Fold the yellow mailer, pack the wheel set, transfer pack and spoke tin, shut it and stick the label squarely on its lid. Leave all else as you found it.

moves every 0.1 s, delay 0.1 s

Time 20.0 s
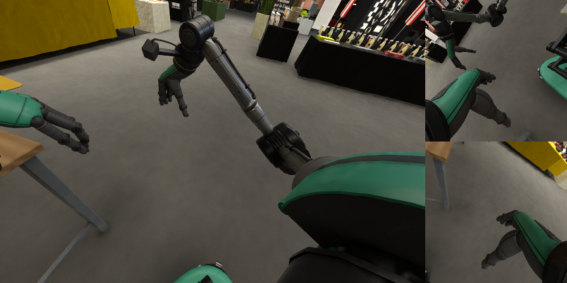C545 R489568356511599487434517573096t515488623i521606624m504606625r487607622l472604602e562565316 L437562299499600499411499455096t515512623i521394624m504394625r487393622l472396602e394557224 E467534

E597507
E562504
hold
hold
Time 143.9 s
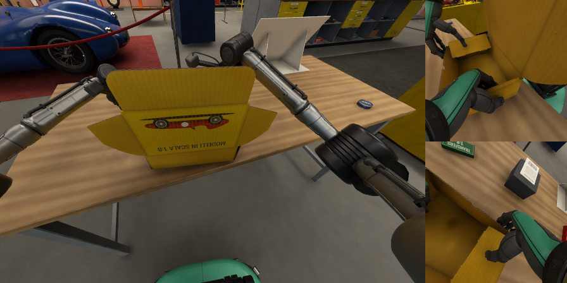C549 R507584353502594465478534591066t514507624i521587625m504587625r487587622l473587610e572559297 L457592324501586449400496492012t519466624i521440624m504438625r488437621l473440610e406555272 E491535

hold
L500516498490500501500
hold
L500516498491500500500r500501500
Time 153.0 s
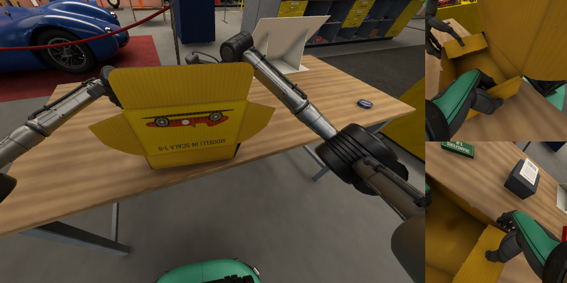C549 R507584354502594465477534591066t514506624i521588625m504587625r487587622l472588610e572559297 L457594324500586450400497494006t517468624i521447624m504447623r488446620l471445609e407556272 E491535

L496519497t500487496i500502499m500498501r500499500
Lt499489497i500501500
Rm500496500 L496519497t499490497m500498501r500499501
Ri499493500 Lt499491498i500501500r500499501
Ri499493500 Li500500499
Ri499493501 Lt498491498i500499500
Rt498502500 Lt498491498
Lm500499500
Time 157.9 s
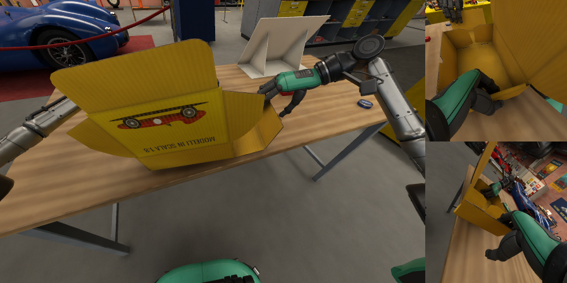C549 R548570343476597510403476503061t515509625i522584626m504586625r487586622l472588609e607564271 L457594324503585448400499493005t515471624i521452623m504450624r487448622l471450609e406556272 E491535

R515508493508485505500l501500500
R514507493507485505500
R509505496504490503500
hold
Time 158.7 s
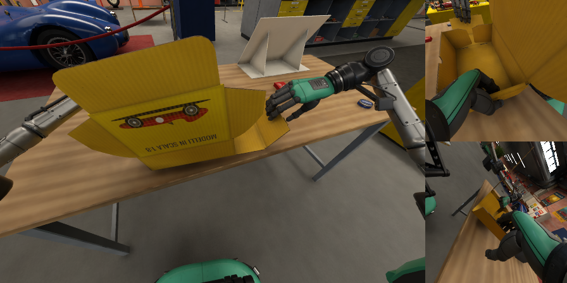C549 R555572339466593515408470477062t515509625i521586626m504586625r487586622l473588609e609565267 L457593323504585448400499492005t515470624i521452623m504449624r487448622l471449609e406556271 E491535

L497506499492497501500
L497505499492497502500
Ri501499501 L498504499493498502500
R500494501 L498503499494498502500
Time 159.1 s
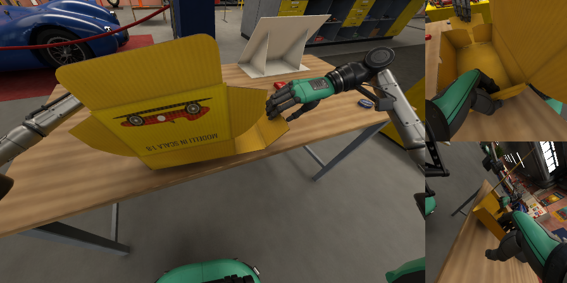C549 R555572339466593515408470477062t515509625i521586625m504586625r487586622l473588609e609565267 L458593323502584446400497492005t515470624i521451623m504449624r487448622l471450609e407555272 E491535

R502487501 L498502498494498502500
R503484501 L498502498
R503484500 Li499508497r501504498
R502489500 L499504499496498499500
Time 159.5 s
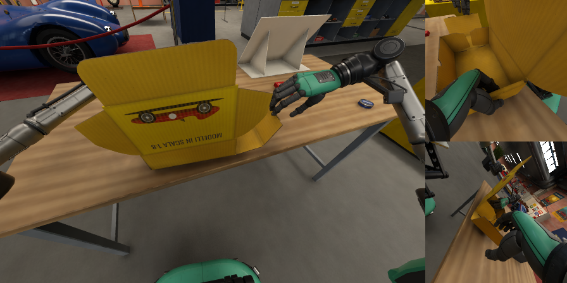C549 R556567339466593515408470477062t515509625i521585626m504586625r487586622l473588609e609563268 L457592323500583445401494491005t516469624i521451623m504449624r487449622l472450609e407555272 E491535

L498505499497499497500
L498507498497499496500
L498508498497499496500t501477492r500502499
Ri500501500 L498508499496499497500
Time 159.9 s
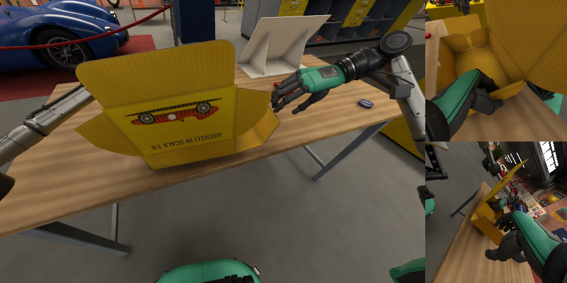C549 R556565339466593515408470477062t515509625i521585626m504586625r487586622l473588609e609562269 L458593323503584446400497491005t516470624i521451624m504449624r488449622l472451609e407555272 E491535

hold
L498507499
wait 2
Ri500499500
R499500502
hold
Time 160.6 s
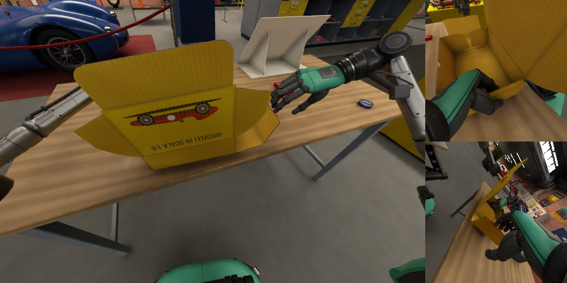C549 R556565339466593515408470477062t515509625i521586626m504586625r487586622l473588609e609562269 L458593323504584447400498491005t516469624i521451624m504449624r488449622l472451609e406556271 E491535

R499500502
Lt500477492i499509496
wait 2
L498503499t500486496i499506498m500502499r500501500
L499500498t500498500i500501500m500501500r500501500
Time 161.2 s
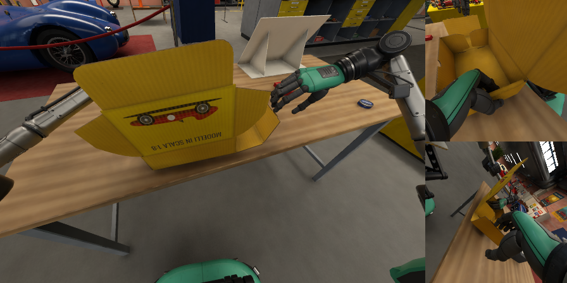C549 R556565339466593515408470477062t515509625i521586626m504586625r487586622l473588609e609562269 L458593323504584447400498491005t516469624i521451624m504449624r488449622l472451609e406556271 E491535

L499499495t500501500i500499500m500499500r500499500l500499500
L499497492t500501500i500498500m500498500r500498500l500498500
L499496491i500498500m500497500r500497500l500497500
L500496492t501501499i500498500m500497500r500497500l500497500
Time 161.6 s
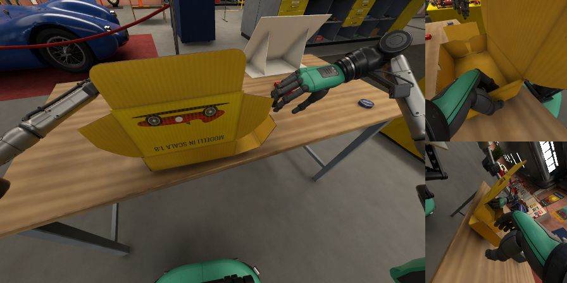C549 R556565339466593514408470477062t515509625i521585626m504586625r487586622l473588609e609562269 L458591321504583444400498490010t515473625i521448624m504448624r487448622l472449609e405556270 E491535

Lt500504499i500489500m500489501r500492499l499492500
Lt500505499i500485500m500488501r500487500l500484501
Li500485500m500490501r500488500l500487501
Lt499500500i500494500l501491500
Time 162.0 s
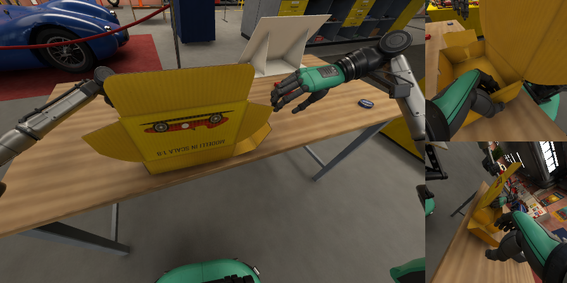C549 R556565339466593515408470477062t515509625i521585626m504586625r487586622l473588609e609562269 L458591319505582443400499490028t516478624i521435625m504436625r487437622l472436609e404556269 E491535

Lt499497500i500501500
Lt500496500m500499500
Lt500495500i500499501m501501500r500502500l500501500
Re504494499 Lt501483497i499504499m501505499r500504500l500504500
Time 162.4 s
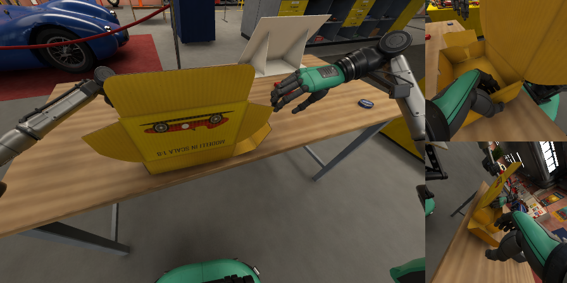C549 R556565339466593514408470477062t515509625i521585626m504586625r487586622l473588609e609562269 L458591319505582443400499490029t515477624i521433625m504433625r487432621l473431609e404556269 E491535

Re512483496 Lt502474492i499510497m500508497
Re516475494 Lt502478493m500508497r500503500l500502500
R500499500500500500500e515473494 Lt501488496m500507498r500504500l500503500
R500499500e513474495 Lt499495499i500504499m500504499
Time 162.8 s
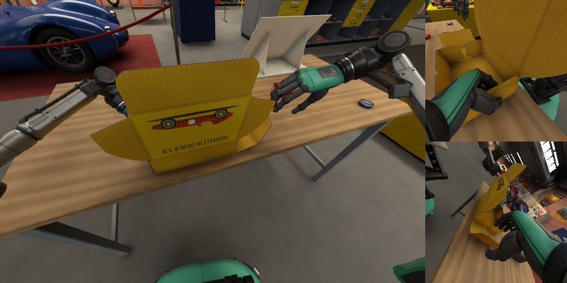C549 R556565339466593514407470477062t515509625i521585626m504586625r487586622l473588609e613556267 L458591319505582443400499490015t516465622i520435624m504436625r487436622l472435609e404556269 E491535

Re511476495 Lt499498500i500502500
Re508478496 Lt499500500i500501500m500502499
Re506480497 Lt499501500i500499500
Re505482497 Lt499501500m500501500r500501500
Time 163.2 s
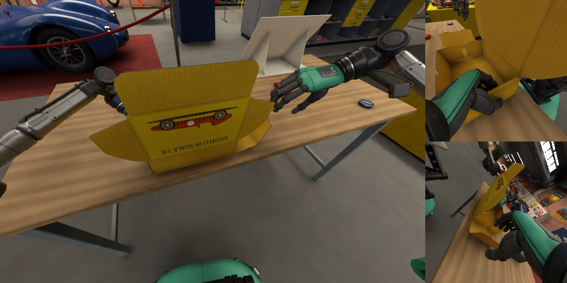C549 R556565339466593514408470477062t515509625i521585626m504586625r487586622l473588609e618544265 L458591320505582443400499490019t515469623i520435624m504436625r487438622l472437609e404556269 E491535

Re504484498 Lt499501500
Re503485498 Li500499501
Re502486499 Lt499500500
Re502487499
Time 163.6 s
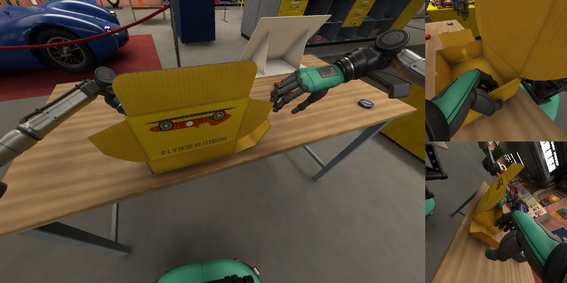C549 R556565339466593514408470477062t515509625i521585626m504586625r487586622l473588609e619539264 L458591319505582443400499490022t515471624i520434625m504436625r487438622l472437609e404556269 E491535

Re502488498 Li500499500
R500500500500500499500e501489499
Re500490500 Lt499500500
Re500489500
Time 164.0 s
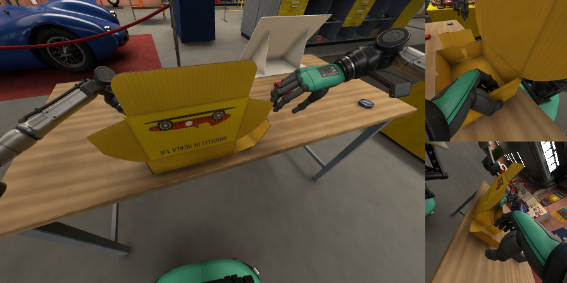C549 R556565339466593514407470477062t515509625i521585626m504586625r487586622l473588609e620533264 L458591319505582443400499490023t515472624i521433625m504436625r487438622l472437609e404556269 E491535

Re501488499
Re501489498 Lt500499500
R501500500e500490500
Re500490499
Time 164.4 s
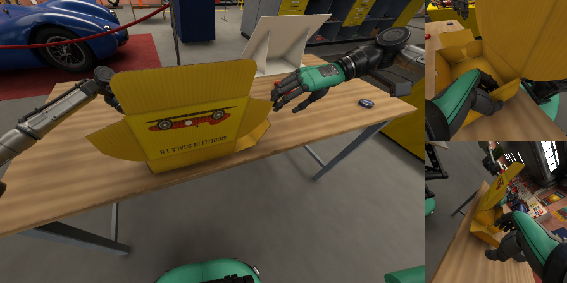C549 R556565339466593514407470477062t515509625i521585626m504586625r487586622l473588609e620527263 L458590319505582443400499490024t515473624i521433625m504436625r487438622l472437609e404556269 E491535

hold
hold
hold
hold
R479499505495498495500t500502500i500496500m500495500r500495500l500495500
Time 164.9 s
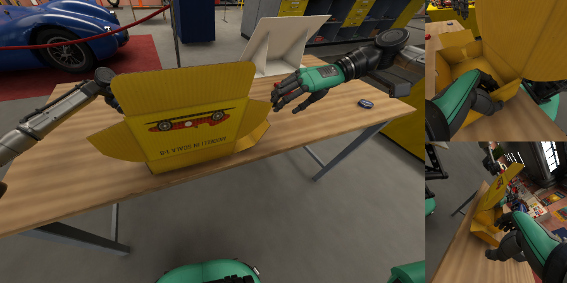C549 R556565339466593514407470477062t515509625i521585626m504586625r487586622l473588609e620526264 L458591319505582443400499490024t515473624i521433625m504436625r487438622l472437609e404556269 E491535

R458498510489497490500t500508500i500491500m500489500r500489500l500490500e474483539
R448498513487497487500t500509500i500489500m500488500r500488500l500489500 Lr500502499
R448497513488497487500t500509500i500488500m500488500r500488500l500490500
R448497511488496488500t500510500i500487500m500488500r500488500l500489500
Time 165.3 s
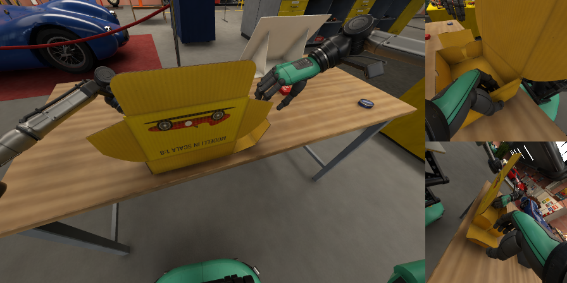C549 R542565342478597500405478477046t515515625i521577626m504576626r487576622l473578609e611520277 L458591319505582443400499490024t515473624i521433625m504436625r487438622l472437609e404556269 E491535

R448499508489496488500t500511500i500486500m500487500r500488500l500489500e449498539 Lr500501500
R447501502492497489500t500512499i500493499m500494499r500494500l500490500e454503530
R447503494495498490500t500506499i500496499m500497499r500495500e460499521
R448504487498499492500t501510497i500493498m500497499e467494514
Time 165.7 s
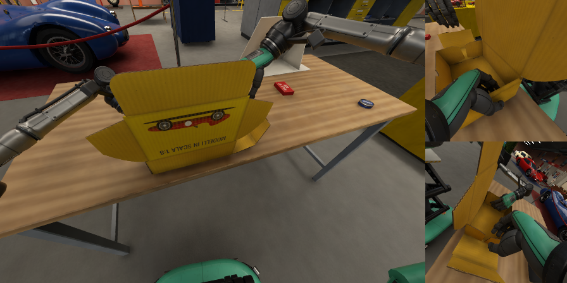C549 R520565345496599483404491474019t515528625i521561626m504561625r487562622l472564610e589518293 L458591319505582443400499490024t515473624i521433625m504436625r487439622l472437609e404556269 E491535

R450506483500499493500t500501500i500499500m500498500e471494510
R454511481500499494500t500502501i500500501e474497508
R459517483501499495500e474499508 L500500499500499500500
R474529489501499497500t501513496i499492498m500496499e483507506 L499500498500497500500
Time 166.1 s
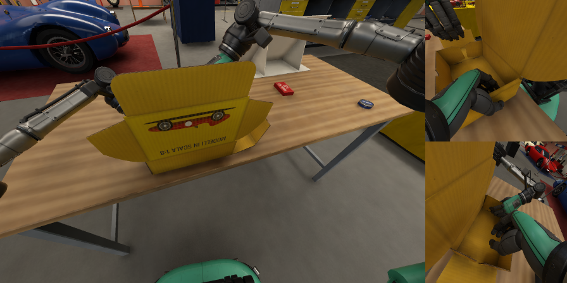C549 R499568339508598481404502472011t515533624i521559625m504559625r487560622l473561610e575516299 L458591319505582443400499490024t515473624i521433625m504436625r487439622l472437609e405556269 E491535

R489538495t500501500i500499500m500499501e494515504 L498499497500495500500
R498543498m500500501e499518503 L499500496500494500500
R500543498i500504501e499518503 L499500496500494500500
R501537499m500501500 L499500496500494500500
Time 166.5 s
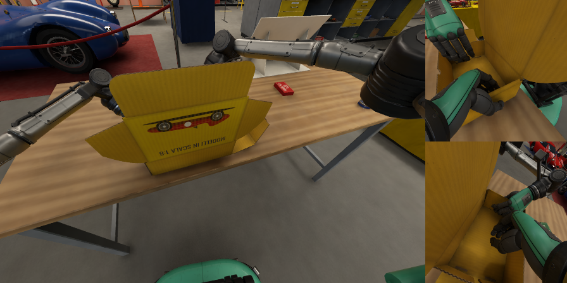C549 R492583336511598481404505472006t515537624i521557625m504558625r487560622l473561610e570521301 L457591318509582443401499484024t515473624i521433625m504437625r487438622l472437609e402557267 E491535

R501531499i500501500 L498500496500494500500
R500522500 L498500496500494500500
R500516500 L498500496500495500500
R500508500 L499500497500497500500
